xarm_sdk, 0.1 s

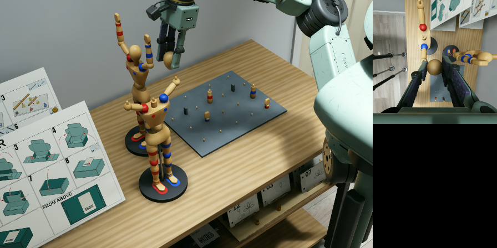R 664 179 384, 4 24 -97, 100 2 4, 31. Base. Camera -206 700 1058, 63 -40 -66, -57 -82 -5
arm.set_servo_cartesian([664.0, 179.5, 384.0, 177.5, -13.7, 91.9])
arm.set_gripper_position(222)
base.move(0.0, 0.0, 0.0)

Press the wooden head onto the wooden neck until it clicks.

arm.set_servo_cartesian([643.8, 218.8, 384.2, 179.0, -12.8, 92.7])
arm.set_gripper_position(2)
